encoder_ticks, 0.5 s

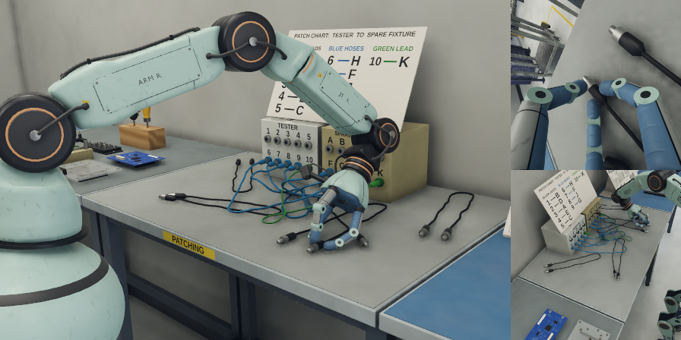R joints 21 59 66 -15 94 -19, 380 -243 15, -75 -3 -66, 66 2 -75, 19, tips 0 -21 147, 15 5 145, -15 5 145. Torso joints 272. Base. Camera -370 -846 415, 67 69 -26, 71 -70 -4
2292,2717,2795,1874,3113,1833,19,0,-21,147,15,5,145,-15,5,145,272,0,0,2048

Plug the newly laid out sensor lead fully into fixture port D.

2292,2719,2794,1875,3111,1833,0,0,-8,145,-5,0,134,4,0,134,272,0,0,2048
